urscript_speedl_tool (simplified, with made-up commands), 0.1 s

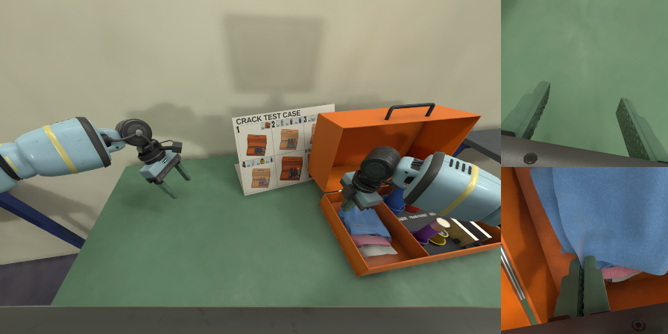R 327 497 316, -1 100 2, 18 2 -98, 2. L -234 434 358, 35 93 -10, -26 -1 -97, 70. Base. Head 0 44. Camera 549, 0 70 72, 100 0 0

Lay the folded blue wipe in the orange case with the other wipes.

right: speedl(in_tool([-0.002, -0.019, 0.027, 0.00, 0.00, 0.00]), a=5)
right: rq_move(245)
left: speedl(in_tool([0.000, 0.000, 0.000, 0.00, 0.00, 0.00]), a=5)
left: rq_move(94)
set_base([0.000, 0.000, 0.00])
set_head([0.00, 0.00])
